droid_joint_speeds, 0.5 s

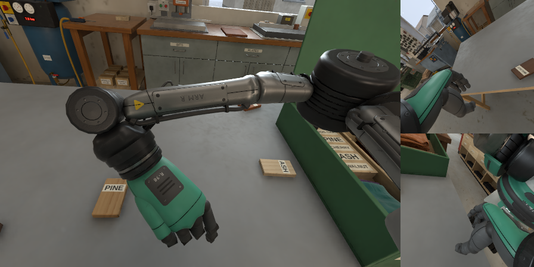R joints 113 25 -95 112 -54 113 68, 333 -89 899, 8 -18 -98, -88 -47 1, 52, tips 15 1 124, 15 93 125, 6 44 74, -10 41 66, -21 39 59. L joints 79 138 -62 129 108 -42 3, 355 499 972, 13 3 -99, -98 -13 -13, 35, tips 15 -22 124, 21 -72 125, 4 -71 125, -13 -72 122, -28 -74 109. Torso joints 157. Base. Head -20 26. Camera 192 -31 1208, 71 -31 -63, -33 -94 8

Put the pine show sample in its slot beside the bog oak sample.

[0.37, -0.55, -0.34, -0.27, -0.15, 0.00, -0.49, 0.46, 0.000, 0.000, 0.000, 0.000, 0.000, 0.000, 0.000, 0.000, 0.000, 0.000, 0.000, 0.000, 0.000, 0.000, 0.000, 0.01, 0.01, 0.01, 0.00, 0.02, -0.01, -0.01, 0.63, 0.000, 0.000, 0.000, 0.000, 0.000, 0.000, 0.000, 0.000, 0.000, 0.000, 0.000, 0.000, 0.000, 0.000, 0.000, -0.004, 0.000, 0.000, 0.000, 0.00, 0.00]
